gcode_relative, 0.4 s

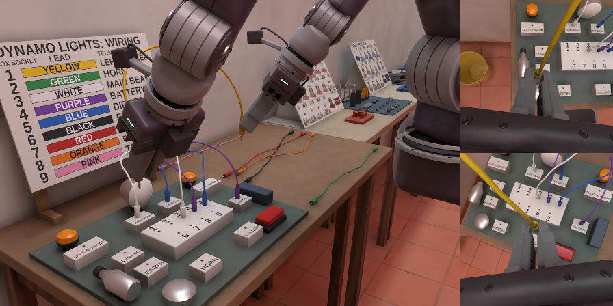R 391 195 256, 50 30 -81, 51 -86 0, 11. L 394 461 249, 57 -10 -82, -16 -99 1, 11. Base. Camera -31 825 468, 56 -76 -34, -80 -60 0

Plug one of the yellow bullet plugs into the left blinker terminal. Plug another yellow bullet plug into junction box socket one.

T1 G91 G1 X3.2 Y-1.0 Z-1.1 A0.1 B0.2 C0.0 S0.0
T2 G91 G1 X3.2 Y-1.0 Z-0.8 A0.1 B0.2 C0.0 S0.0
M100 (base) -0.5 0.4 0.0
